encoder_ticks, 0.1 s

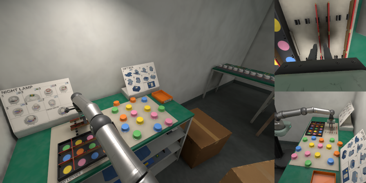R joints -8 73 8 27 -8 80 -77, 764 126 53, 0 0 -100, 100 -1 0, 18. Torso joints 474. Base. Camera 9 103 709, 73 -45 -52, -52 -85 0
1957,2876,2144,2359,1954,2960,1167,18,474,0,0,2048

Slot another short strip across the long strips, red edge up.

1959,2877,2143,2378,1954,2941,1168,18,474,0,0,2048
